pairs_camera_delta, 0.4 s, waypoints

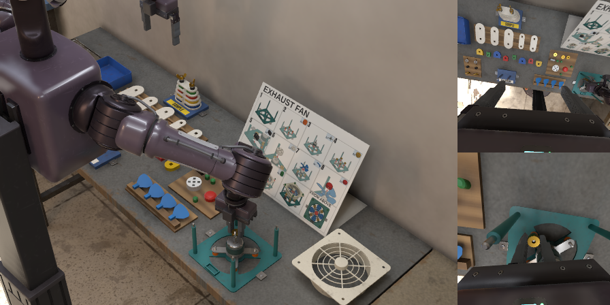R 21 223 1906, 1 76 65, 83 35 -42, 23. L -193 -342 1912, 1 76 65, 73 44 -52, 110. Base. Camera 1452, -1 -76 -65

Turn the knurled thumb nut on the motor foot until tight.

R: position x=+0 y=+0 z=+0 rotation rx=+0.0 ry=+4.7 rz=+4.3 grip=+15 | L: position x=+0 y=+0 z=+0 | base forward=+0 left=+0 turn_left=+0.0
